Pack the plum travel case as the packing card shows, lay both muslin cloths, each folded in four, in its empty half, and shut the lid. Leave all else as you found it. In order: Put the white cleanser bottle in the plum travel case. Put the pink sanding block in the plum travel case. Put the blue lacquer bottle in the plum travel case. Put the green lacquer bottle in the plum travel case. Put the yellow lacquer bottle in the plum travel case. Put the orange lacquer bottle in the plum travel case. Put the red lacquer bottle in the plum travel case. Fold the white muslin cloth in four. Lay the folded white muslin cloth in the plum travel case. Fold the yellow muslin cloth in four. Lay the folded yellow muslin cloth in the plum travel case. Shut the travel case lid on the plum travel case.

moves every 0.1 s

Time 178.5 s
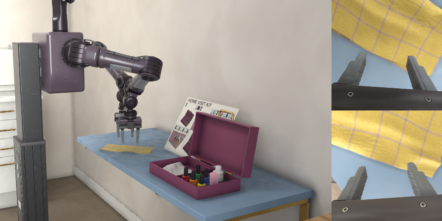C510 R455640792498599513599500513061e483541721 L447640822502599487401500487061e403528874

R489502511502518500500 L511502501498518500500e512497490
R490502511502518500500e498508511 L512502500498518500500e512496489
R490502511502518500500e497508512 L512502500498518500500e512498489
R491502509502516500500e497507510 L510502500498515500500e510499489
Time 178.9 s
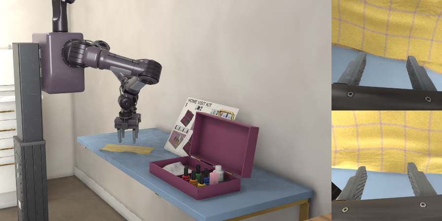C510 R451641796502599515599500489061e482545726 L452641823498599484401500511061e408527870

R493502507502512500500 L507501500499512500500
R496501504501507499500 L503500500
L501500500500502499500
hold
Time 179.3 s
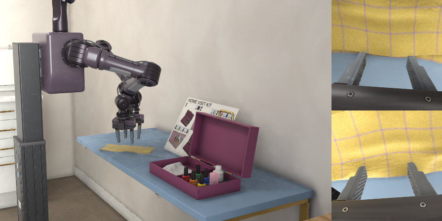C510 R449642799505599516596500473061e481547728 L455642823496599483403500526061e410526868

hold
hold
L499499499
R497504498 L497504498
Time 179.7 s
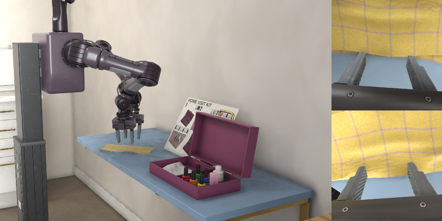C510 R449642799505599517596500474061e481546728 L455642823496599483403501526061e410526868

R494513496 L493513496500499501500
R493519496 L491518495
R494518496500499500500 L493517496
R496513498 L496513498
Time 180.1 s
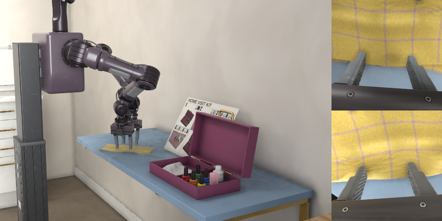C510 R447649798505599516597500474061e480550728 L453649821495598483403499525061e410531867

R497511499 L498510499
R499508499 L499507500
hold
L499500500
